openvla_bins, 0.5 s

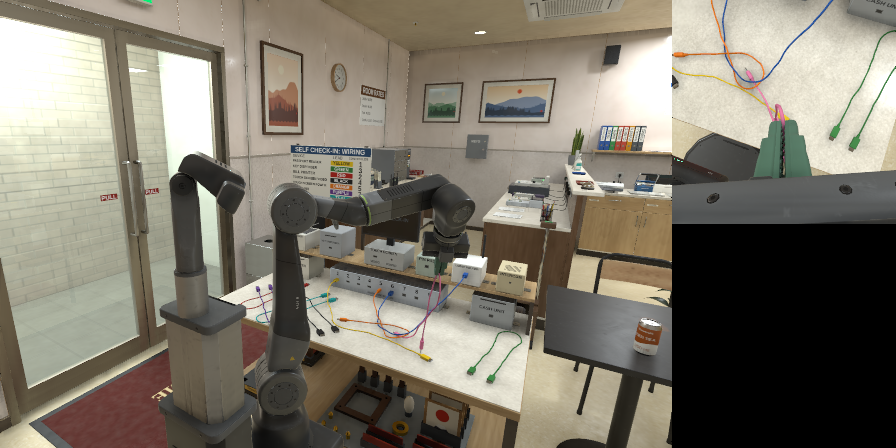R 280 125 1006, 3 75 66, 99 5 -11, 2. Base. Camera 656, 2 -97 -24

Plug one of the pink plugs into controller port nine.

117 38 133 127 174 139 0 128 128 128
